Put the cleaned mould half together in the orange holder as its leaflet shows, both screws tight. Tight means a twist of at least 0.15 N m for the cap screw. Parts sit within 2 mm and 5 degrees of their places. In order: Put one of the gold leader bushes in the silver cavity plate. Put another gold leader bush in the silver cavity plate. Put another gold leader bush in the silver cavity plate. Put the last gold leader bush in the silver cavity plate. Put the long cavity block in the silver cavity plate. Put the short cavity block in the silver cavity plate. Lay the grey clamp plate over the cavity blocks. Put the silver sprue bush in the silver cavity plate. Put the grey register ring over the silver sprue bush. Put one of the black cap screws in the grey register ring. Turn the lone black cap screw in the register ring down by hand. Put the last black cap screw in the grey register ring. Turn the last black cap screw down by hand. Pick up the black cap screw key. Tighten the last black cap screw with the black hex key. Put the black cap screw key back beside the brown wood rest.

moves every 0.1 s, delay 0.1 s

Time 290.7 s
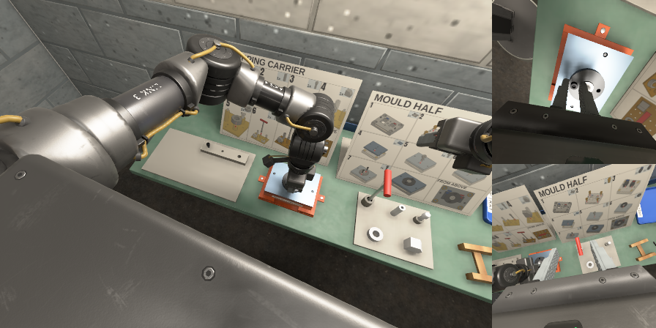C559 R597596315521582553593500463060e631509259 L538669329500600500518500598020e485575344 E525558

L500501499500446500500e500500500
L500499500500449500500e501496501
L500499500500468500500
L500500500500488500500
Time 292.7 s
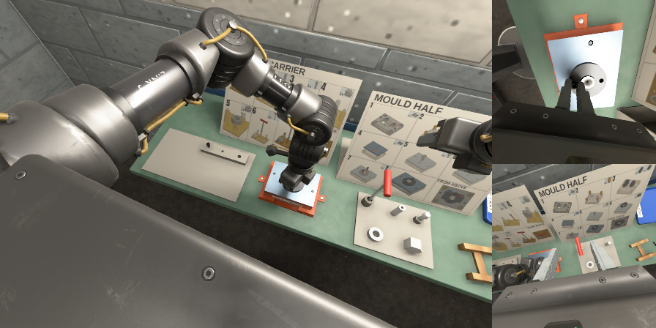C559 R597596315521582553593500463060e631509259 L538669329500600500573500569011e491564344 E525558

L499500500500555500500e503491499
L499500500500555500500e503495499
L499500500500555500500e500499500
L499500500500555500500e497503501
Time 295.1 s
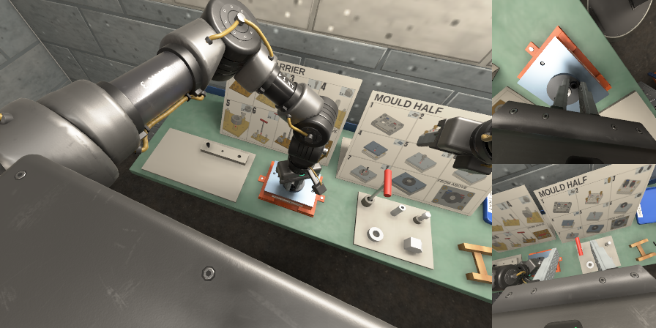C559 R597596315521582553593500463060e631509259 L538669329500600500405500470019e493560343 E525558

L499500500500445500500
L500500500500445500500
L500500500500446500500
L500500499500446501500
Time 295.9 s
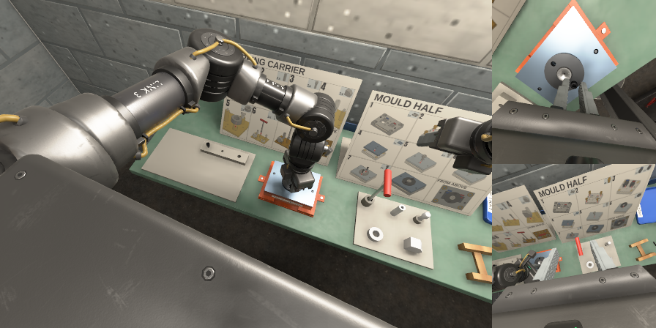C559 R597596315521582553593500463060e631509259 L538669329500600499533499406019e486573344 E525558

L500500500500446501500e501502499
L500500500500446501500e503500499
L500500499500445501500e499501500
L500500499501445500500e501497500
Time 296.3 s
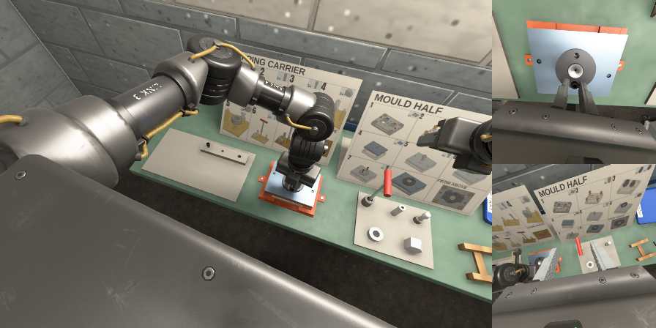C559 R597596315521582553593500463060e631509259 L538669329500600499591500459019e485575344 E525558

L500500500501446500500
L500499500500446500500e501499500
L499500500500445500500e501500500
L500500500500445501500e501498500
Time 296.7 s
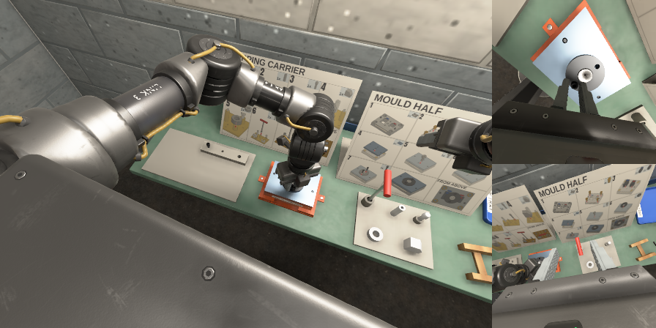C559 R597596315521582553593500463060e632509259 L538669329500600500593500537019e485575344 E525558

L500500500499445500500e500502500
L500499500500446500500e501499500
L500500500500446500500e500501500
L500500500500445500500e501499500
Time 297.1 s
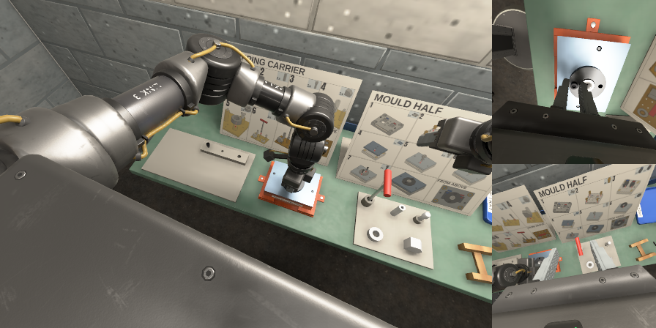C559 R597596315521582553593500463060e631509259 L538669329500600500538500593019e485575344 E525558

L499500500500446501500e499500500
L500499500500446501500e500498500
L500500499500449500500
L500500500500468500500
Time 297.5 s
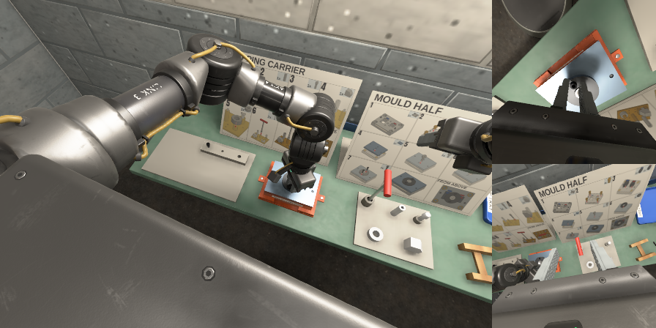C559 R597596315521582553593500463060e631509259 L538669329500600500460500592019e486575344 E525558

L500500500500488500500
hold
L500500499500500500480
hold
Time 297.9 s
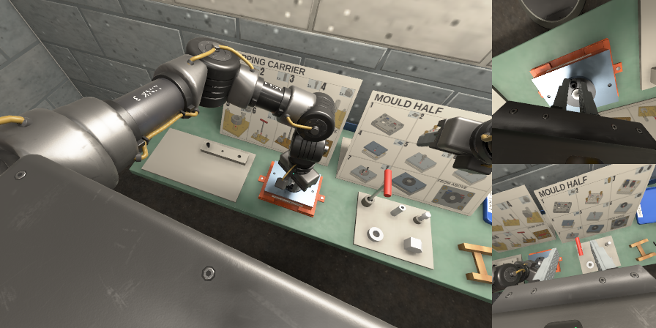C559 R597596315521582553593500463060e631509259 L538669329500600500443500582019e485576344 E525558

hold
hold
hold
hold
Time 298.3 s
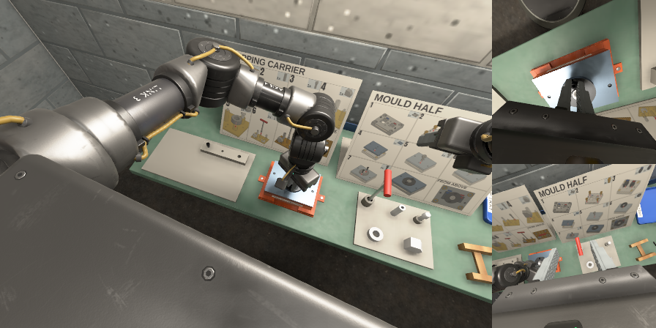C559 R597596315521582553593500463060e631509259 L538669329500600500443500582010e485576344 E525558

hold
hold
L500500500500523500500e503491501
L500500500500545500500
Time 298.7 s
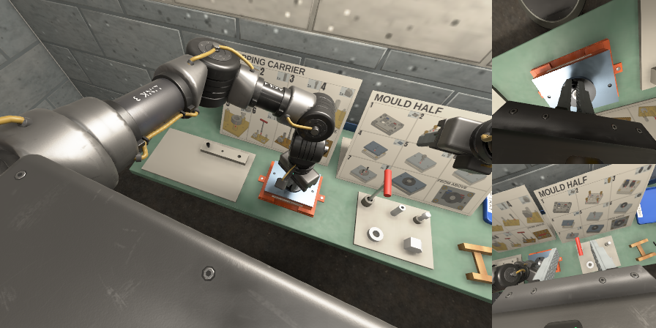C559 R597596315521582553593500463060e631509259 L538669329500600500445500584010e485576344 E525558

L500500500500554500500
L500500500500555500500e505485501
L500500500500555500500
L500500500500555500500
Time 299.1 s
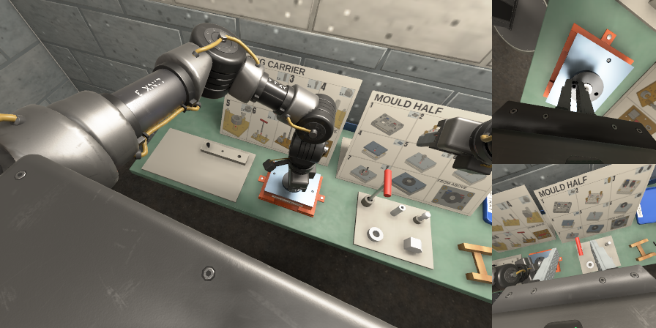C559 R597596315521582553593500463060e631509259 L538669329500600500521500598010e488571344 E525558

L500500500500555500500e507485499
L500500499500554500500
L500500499500555500500
L500500499500555500500e509483497
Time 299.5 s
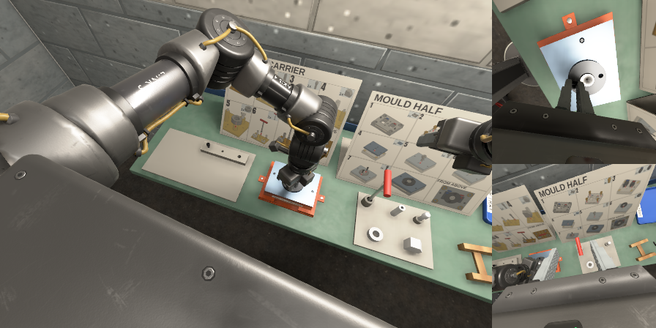C559 R597596315521582553593500463060e631509259 L538669329500600500585500553010e491565344 E525558

L500500499500555500500e506491498
L499500499500554500500
L499500499499555500500e500500500
L499500499499555500500e497503501
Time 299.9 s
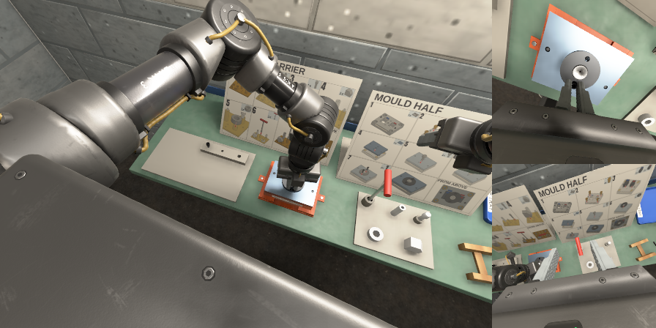C559 R597596315521582553593500463060e631509259 L538669329500600500597500475010e493560343 E525558

L499500499499554499500e496503502
L499500499500554499500e499503501
L499500499500554500500e497503501
L499500499500555500500
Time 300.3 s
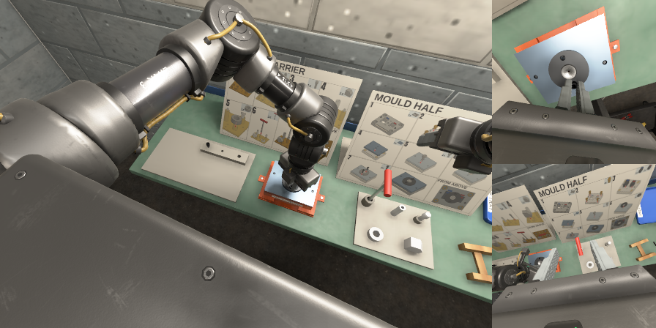C559 R597595315521582553593500463060e631509259 L538669329500600500549500413010e493560343 E525558

L499500500500555500500e500500500
L499500500500554500500e500501500
L499500500500555500500e500502500
L499500500500554500500e500501500
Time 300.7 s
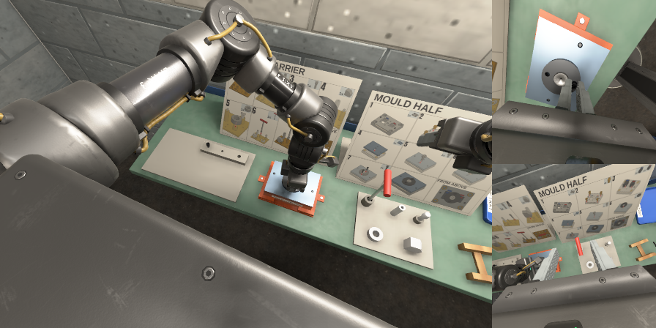C559 R597596315521582553593500463060e631509259 L538669329500600500471500404010e493561343 E525558

L499500500500554500500e500500500
L499500500500555500500e500501500
L499500500500555500500
L499500500500551500510
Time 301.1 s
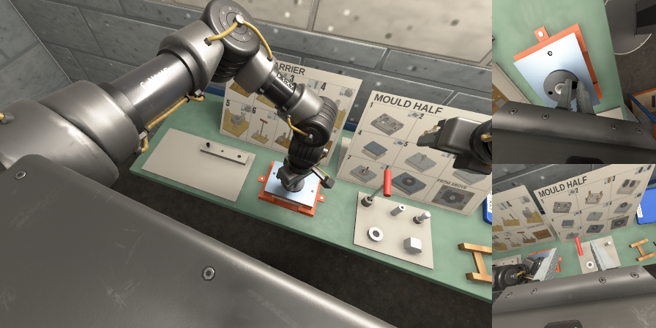C559 R597596315521582553593500463060e631509259 L538669329500600500411500454010e493561343 E525558

L499500500500532500500
L499500500500512500500
hold
L500499500500496500500
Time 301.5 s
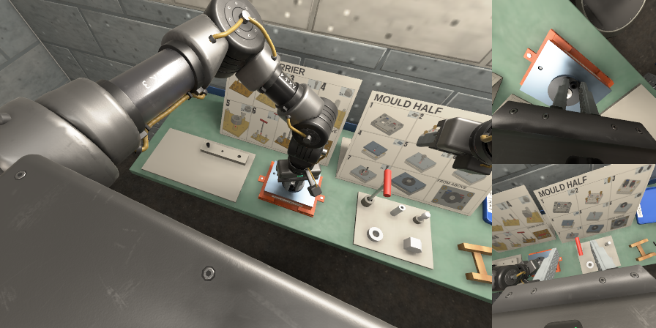C559 R597596315521582553593500463060e631509259 L538669329500600500400500492020e495558342 E525558

L500499500500476500500
L500500500500455500500
L500500500500445500500
L500500500500443500500
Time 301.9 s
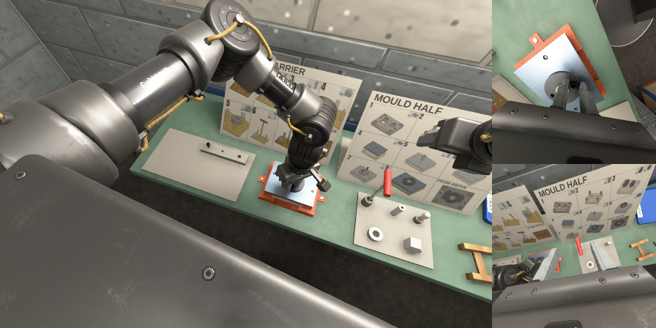C559 R597596315521582553593500463060e631509259 L538669329500600500413500451020e493560343 E525558

L500500501500443500500
L500500500500443501500
L500500500500443501500
L500500500500443500500
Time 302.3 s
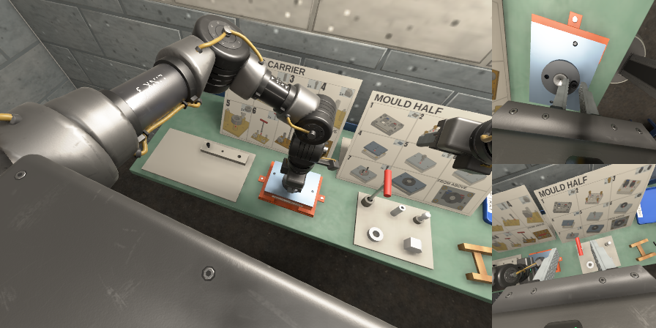C559 R597596315521582553593500463060e631509259 L538669329500600499479499402020e489567344 E525558

L500500500500443500500
L500500500500443501500
L500500500500443501500e498508499
L500500499501444500500e499503500
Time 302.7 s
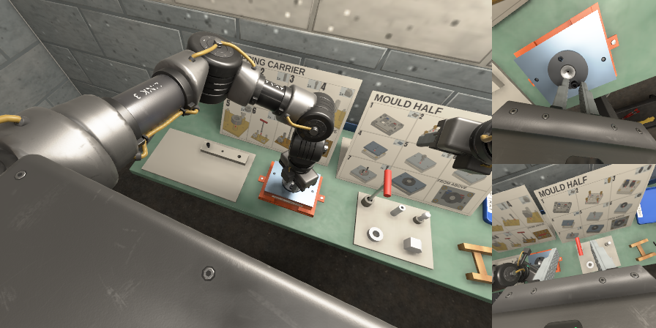C559 R597596315521582553593500463060e631509259 L538669329500600499559499419020e486574344 E525558

L500499499501444500500e500500500
L500500499500443501500e500501499
L500500500500444501500e501501499
L500500500500443500500e500501500
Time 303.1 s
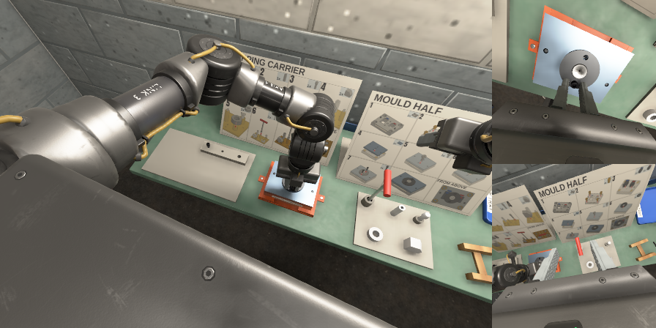C559 R597596315521582553593500463060e631509259 L538669329500600499599500489020e485575344 E525558

L500500500500444500500e500497501
L500500500500443500500
L500499500500442501500e500499500
L499500500500447501500
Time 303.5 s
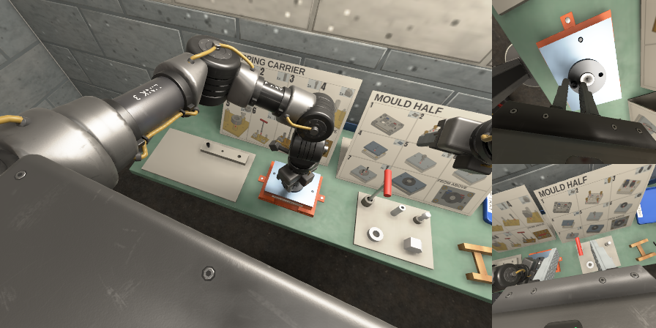C559 R597596315521582553593500463060e631509259 L538669329500600500574500567020e485575344 E525558

L500500500500467500500e500500500
L500500500500488500500
L500499500
L500500499500500500479
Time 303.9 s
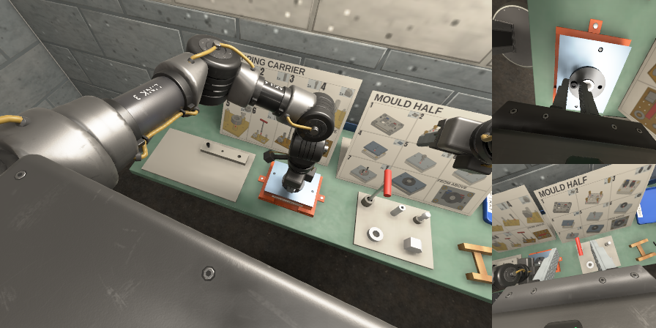C559 R597596315521582553593500463060e631509259 L538669329500600500542500591020e485575344 E525558

hold
L500500500
hold
hold
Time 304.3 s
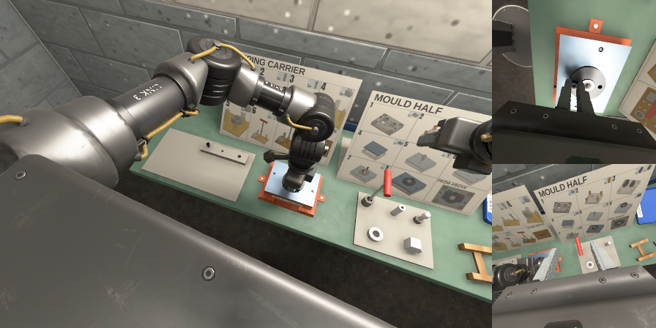C559 R597596315521582553593500463060e631509259 L538669329500600500542500591010e485575344 E525558

hold
hold
hold
L499500500500523500500
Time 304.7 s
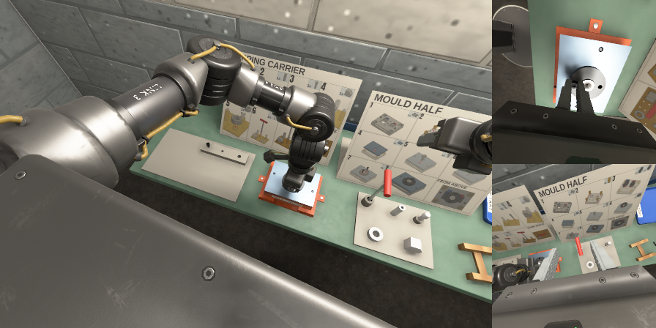C559 R597596315521582553593500463060e631509259 L538669329500600500542500591010e485575344 E525558

L499500500500546500500
L499500500500555500500
L499500500500555500500
L499500500500555500500e507484500
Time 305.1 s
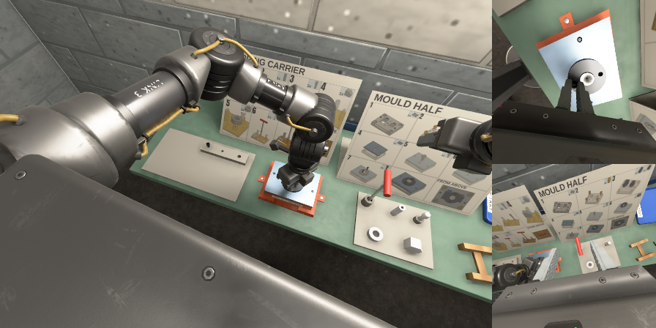C559 R597596315521582553593500463060e631509259 L538669329500600500588500548010e487572344 E525558

L499500500500556500500
L499500500500556500500
L499500500500556500500
L499500500500555500500e508484498
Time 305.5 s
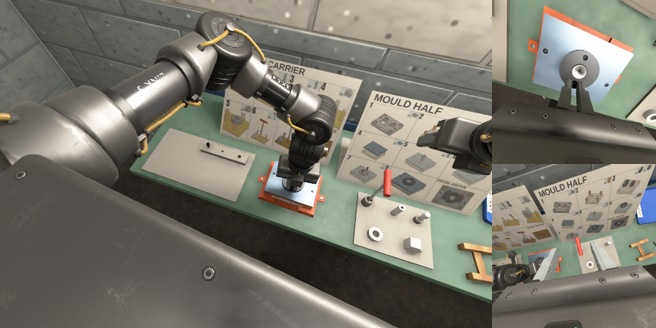C559 R597596315521582553593500463060e631509259 L538669329500600500595500469010e490566344 E525558

L499500500500556499500
L499500500500556500500e503493499
L499500500500556500500e500499500
L499500500500555500500e502497499
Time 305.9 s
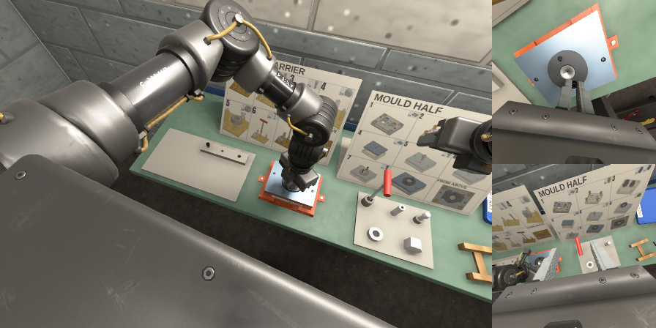C559 R597596315521582553593500463060e631509259 L538669329500600500541500409010e492561343 E525558

L499500500500555500500e499499500
L499500500500556500500e500501500
L499500500500555500500e500500500
L499500500500556500500e500500500
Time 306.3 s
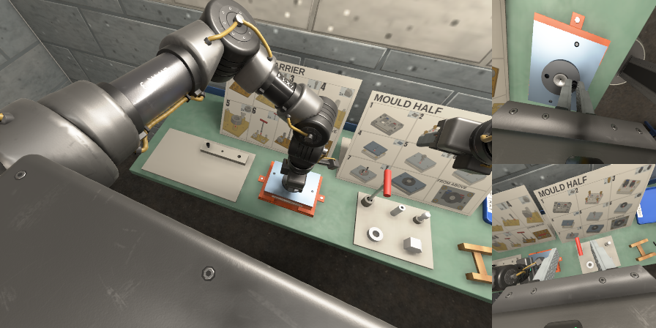C559 R597596315521582553593500463060e631509259 L538669329500600500462500407010e493560343 E525558

L499500500500555500500e500501500
L499500500500556500500e500502500
L499500500500552500510
L499500500500533500500
